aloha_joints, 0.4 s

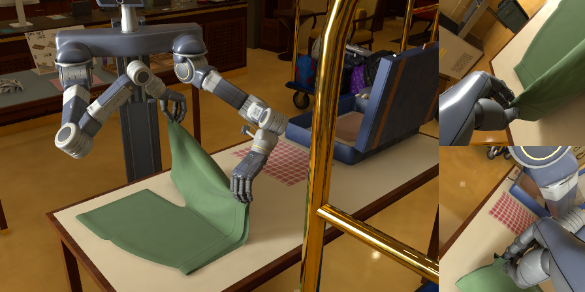R joints -1 66 -56 110 85 -88 -13, 231 119 261, -3 7 -100, -43 90 8, 0, tips 13 35 123, 21 46 124, 5 48 125, -13 47 121, -28 49 109. L joints 40 69 -56 54 83 -79 -64, 630 270 151, 11 4 -99, -42 91 -1, 0, tips 17 -48 123, 20 -66 124, 3 -60 126, -12 -58 122, -28 -61 109. Torso joints 582. Base. Camera 1728 -45 866, -88 19 -43, 22 97 -2
[0.704, 1.200, -0.975, 0.945, 1.443, -1.372, -1.120, 0.00, 0.017, -0.048, 0.123, 0.020, -0.066, 0.124, 0.003, -0.060, 0.126, -0.012, -0.058, 0.122, -0.028, -0.061, 0.109, -0.022, 1.150, -0.980, 1.923, 1.490, -1.531, -0.231, 0.00, 0.013, 0.035, 0.123, 0.021, 0.046, 0.124, 0.005, 0.048, 0.125, -0.013, 0.047, 0.121, -0.028, 0.049, 0.109, 0.582, 0.000, 0.000, 0.000]

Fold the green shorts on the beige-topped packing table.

[0.647, 1.221, -0.987, 0.955, 1.414, -1.336, -1.064, 0.00, 0.020, -0.081, 0.102, 0.020, -0.050, 0.119, 0.005, -0.045, 0.120, -0.012, -0.058, 0.122, -0.028, -0.061, 0.109, 0.162, 1.114, -0.907, 1.972, 1.625, -1.600, -0.337, 0.00, 0.020, 0.070, 0.105, 0.018, 0.026, 0.113, 0.005, 0.036, 0.118, -0.012, 0.047, 0.121, -0.028, 0.049, 0.109, 0.582, 0.000, 0.000, 0.000]
